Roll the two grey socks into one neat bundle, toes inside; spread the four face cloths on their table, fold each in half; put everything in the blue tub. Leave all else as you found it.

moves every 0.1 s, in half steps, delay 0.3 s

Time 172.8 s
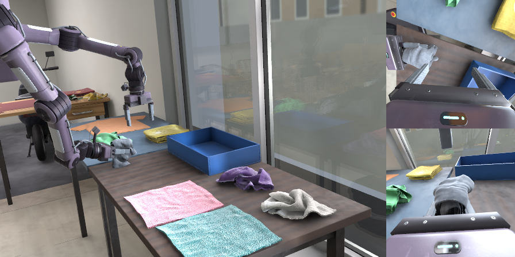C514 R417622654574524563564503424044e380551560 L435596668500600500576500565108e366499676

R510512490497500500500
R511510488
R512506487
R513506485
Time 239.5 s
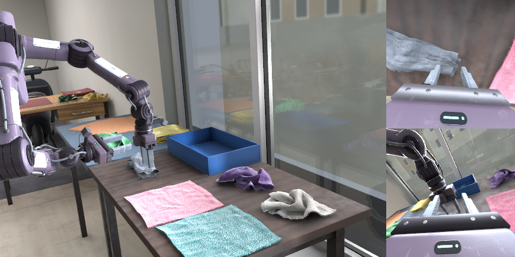C514 R433592582578500563558538428055e384566469 L447625608500600501548501412050e389514631

L495506504502504501500
L493518507502512501500
L491526509502518501500
L491526509504520501500
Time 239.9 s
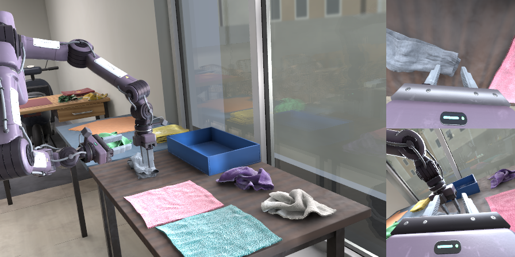C514 R433592582578500563558538428055e384566469 L447625608500600500548500412050e389514632

L494522505504520501500
L495518504504520501500
L496516502503516500500
L496514499
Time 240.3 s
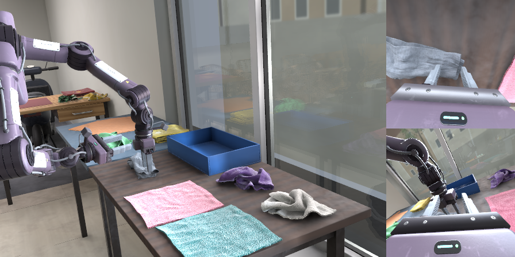C514 R433592582578500563558538428055e384566469 L445630610499600502538502407050e389516629

L497512500e500520490
L497510500500500500497e497520490
L497506500500500500490
L497504498
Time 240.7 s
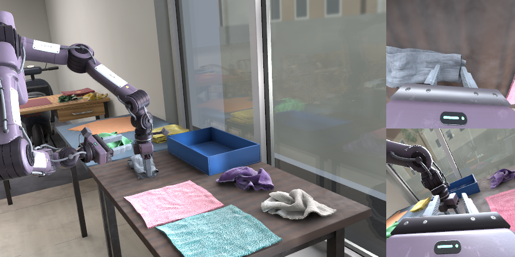C514 R433592582578500563558538428055e384566469 L445634610499600504527504404050e389519627

L499504494500500500490
L499504492502500501493
L498504489500500500490
L499504487500498500492
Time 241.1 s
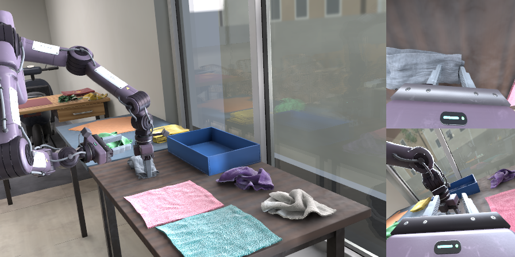C514 R433592582578500563558538428055e384566469 L445635610499600504527504404040e389521626

L498504486500498500490
L498504486500500500500
L499504487500502500490
L498504489
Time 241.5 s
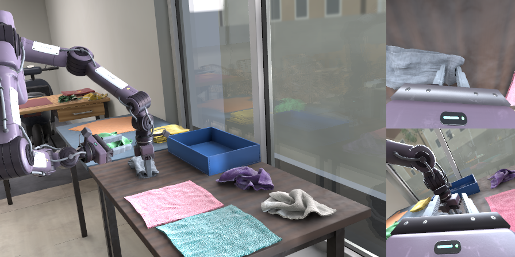C514 R433592582578500563558538428055e384566470 L446635608499600504527504404026e390521624

L497504493500500500494
L495504496497500500494
hold
R499498502
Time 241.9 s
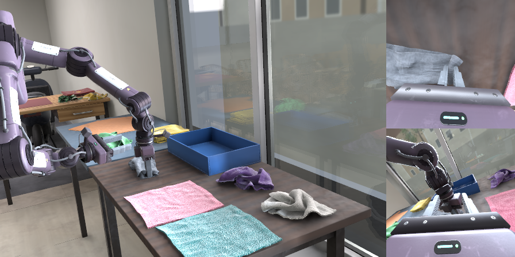C514 R433592582578500563558538428055e384566469 L446635606499600505527505404011e390521622

L496504499500498500500
hold
hold
hold
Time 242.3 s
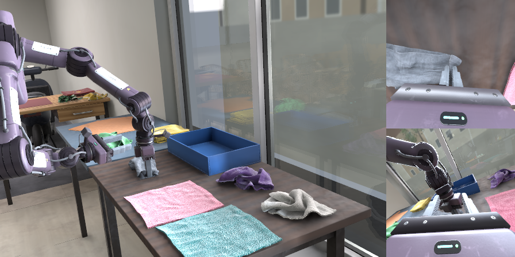C514 R433592582578500563558538428055e384566469 L446635606499600504527504404006e390521622

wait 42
L496502499498500499500
L494494501496496495500
L494480505493494493500
L493462513491494491500
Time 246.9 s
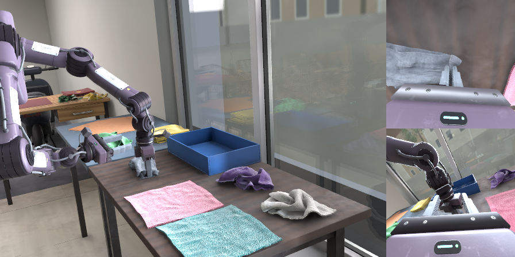C514 R433592582578500563558538428055e384566470 L446635606499600505527505404006e390522622

L494446518493494490500
L493436520494494491500
L494446515495496494500
L498472506
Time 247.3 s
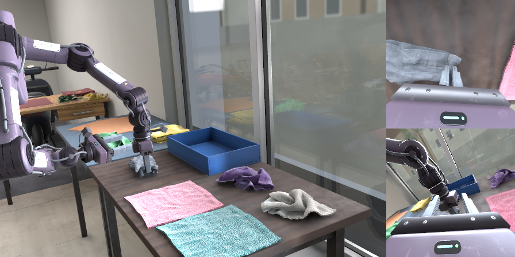C514 R433592582578500563558538428055e384566469 L446630608505600500531499405006e388518631

hold
hold
hold
hold
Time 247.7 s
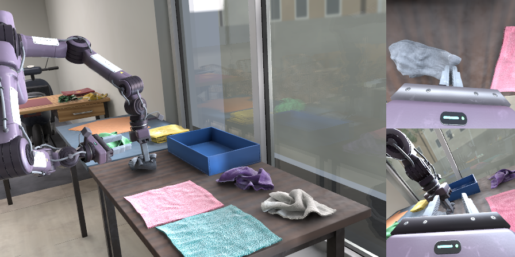C514 R433592582578500563558538428055e384566469 L445621610509600498533495406006e384511641

L494470515496496495500
L493440527494494488500
L495426531493494485500
L493428527494494488500
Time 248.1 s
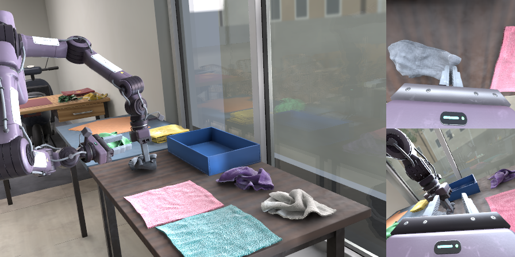C514 R433592582578500563558538428055e384566469 L445621610509600497533495406006e384511641

L496428522494492488500
R498500499498500499500 L500428517494494488500e463462535
R498500499491500499500 L501428516494494488500e466464530
R498502499484498498503 L502428514494494488500e464472529
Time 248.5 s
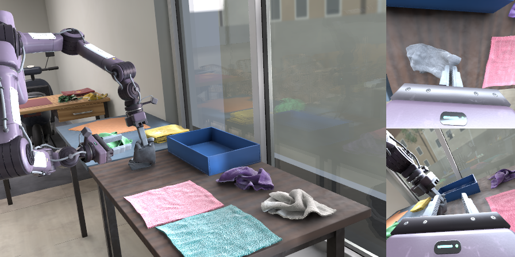C514 R433592582578500563558538428055e384566469 L444605617519598493537487408006e376502653

R497504500481496496500 L503428510492494487500e464474526
R497508500481496496500 L504428505492494487500
R496512502481498496500 L506426502493496485500
R494514501480498498500 L507424500493496485500
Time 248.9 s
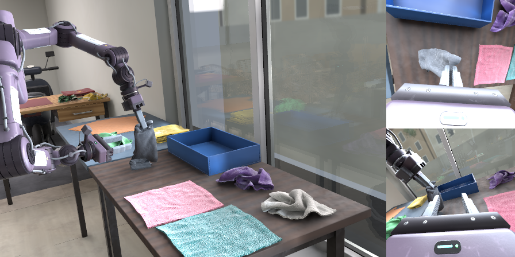C514 R433592582578503563559532426055e385565469 L445591620528596491540480410006e367494661

R493516503480496498500 L507426497493496485500
R495518504481496496500 L509426494495498484500
R495522504479498495500 L513426489495498484500
R495524504480498498500 L514424488495498484500e478478506
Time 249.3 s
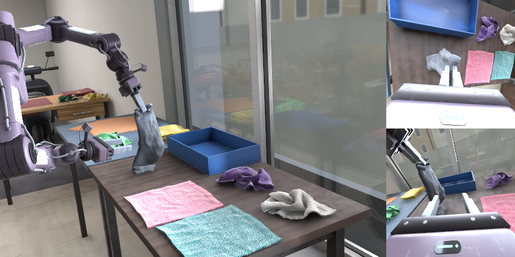C514 R432596583576512564561517423058e387565468 L447572621540591486540470414006e358489666

R495526504480498498500 L513426485495498484500e482478504
R494528505481496496503 L515424479493498483500
R494530505481496496500 L516424477493498483500
R492532504480498498500 L518424476495498484500
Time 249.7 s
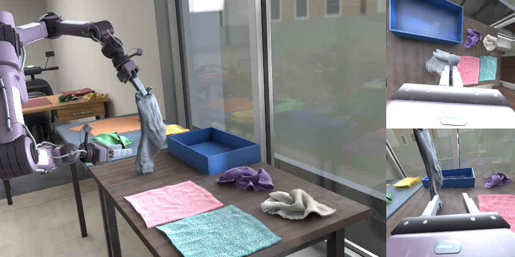C514 R432601584575520563563503423058e387566469 L450556619551585484537461416006e352485669

R491532506480498498500 L520422470495500484500
R492532504482498497503 L520428470493498485500
R496518502490498497500 L511456481495498489500
R497504500 L503484492
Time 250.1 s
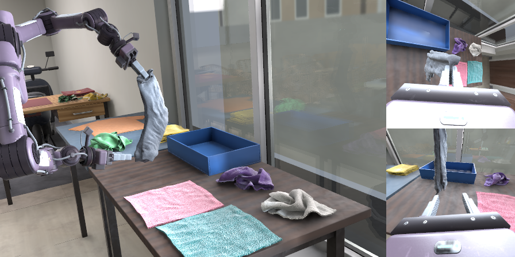C514 R430608585575527561565489425061e387567472 L454539614562576481533453418006e350482669

R498500499
hold
hold
R498498499
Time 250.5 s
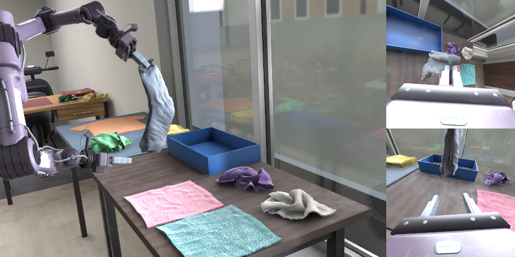C514 R430611586574530560566483426061e386568474 L456531611566572480530449419006e350480669

hold
hold
hold
hold
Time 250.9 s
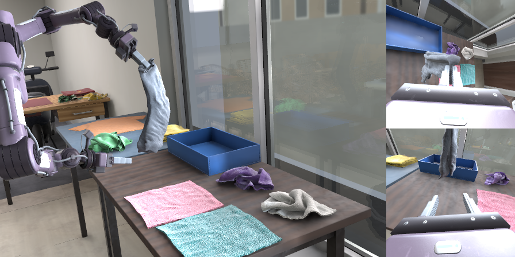C514 R430611586574530560566483426061e386568474 L456531611566572479530449419006e350480669

L500498497
hold
hold
hold
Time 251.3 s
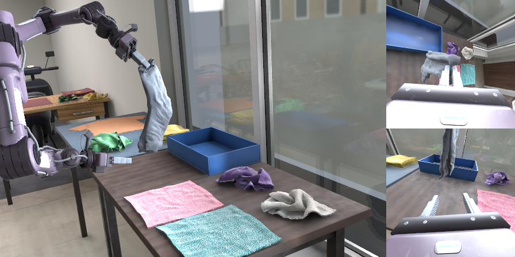C514 R430611586574530560566483426061e386568474 L456531611566572479530449419006e350480669

hold
hold
hold
hold
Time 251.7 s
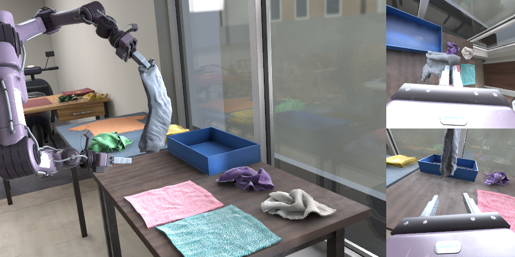C514 R430611586574530560566483426061e386568474 L456531611566572479530449419006e350480669

hold
hold
hold
hold
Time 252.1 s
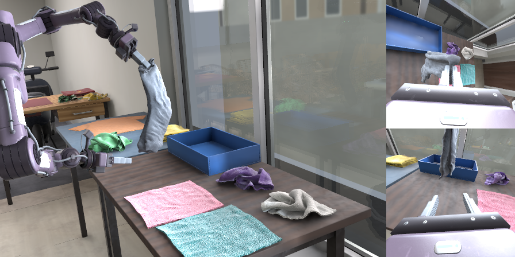C514 R430611586574530560566483426061e386568474 L456531611566572479530449419006e350480669

hold
hold
hold
R503480510502502504503
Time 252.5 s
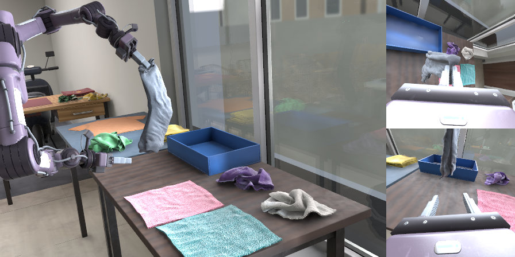C514 R430611586574530560566483426061e386568474 L456531611566572479530449419006e350480669

R508462523504502508508e513504512
R512458528505502506500e517504517 Le502494497
R513464527505504506511e513504519
R514468525505504506500
